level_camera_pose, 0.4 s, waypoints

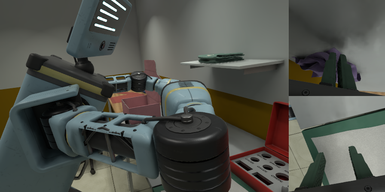R 88 344 534, -1 100 1, 96 1 28, 43. L 272 432 1053, 22 82 53, -92 -1 39, 6. Base. Camera 466, -2 24 97, 100 10 0
R522586383499600501596501528043 L568608513522582553408499539006 B500500500

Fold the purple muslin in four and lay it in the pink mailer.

R522586383500600501596500528043 L568608514522582553408499539008
